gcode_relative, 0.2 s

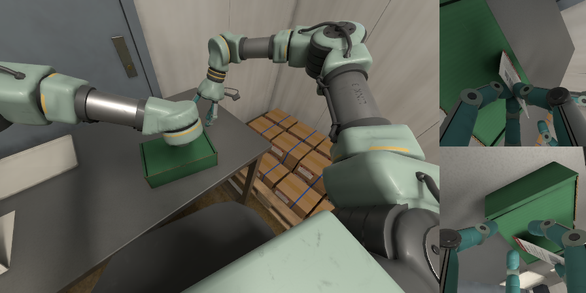R 562 -183 145, -5 35 -94, -56 77 32, 44, tips 0 -30 147, 26 15 147, -26 15 147. L 510 -72 157, 68 -3 -73, 73 2 68, 0, tips 0 8 144, 5 -3 143, -6 -4 143. Base. Camera 98 -35 527, 60 -28 -75, -42 -91 0

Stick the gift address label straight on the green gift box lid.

T1 G91 G1 X1.7 Y6.5 Z-0.8 A-2.7 B-1.5 C8.0 S43.8
T2 G91 G1 X-10.5 Y0.5 Z-11.8 A-0.1 B-0.4 C0.2 S0.0
